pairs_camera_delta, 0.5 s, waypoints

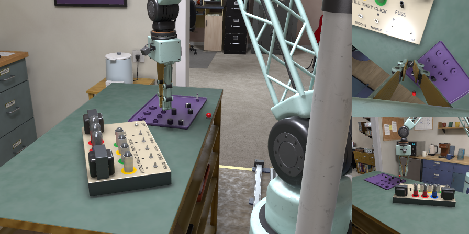R -39 -55 1443, 1 92 38, -40 -35 85, 21. Base. Camera 595, -1 -93 -37

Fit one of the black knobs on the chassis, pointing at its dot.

position x=-59 y=+38 z=-90 rotation rx=-1.3 ry=-18.5 rz=-7.5 grip=-21 | base forward=+0 left=+0 turn_left=+0.0
